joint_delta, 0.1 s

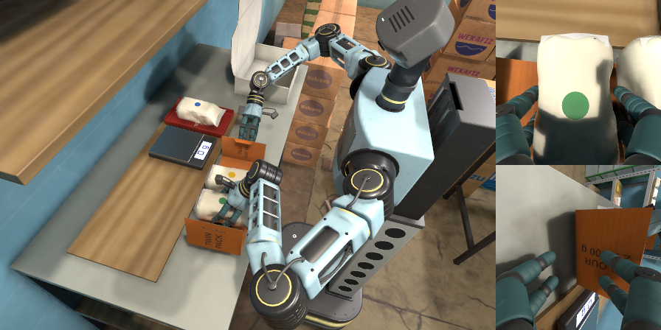R joints 83 62 -105 110 -44 41 102, 415 -81 877, -5 81 -58, -4 58 82, 54, tips 18 -35 131, 19 35 131, -19 35 131, -19 -35 131. L joints 67 65 -88 141 -139 82 -6, 404 189 853, 47 3 -88, 6 -100 0, 86, tips 19 51 131, 19 -51 131, -19 -51 131, -19 52 131. Torso joints 645. Base. Camera 242 656 1636, 14 -63 -76, -96 -28 6

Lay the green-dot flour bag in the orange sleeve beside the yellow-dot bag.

R500500500500500500500501t500500500i500500500m500501500r500500500 L545503509502573511487499t500501500i500500500m500500500r500501499 B500500500
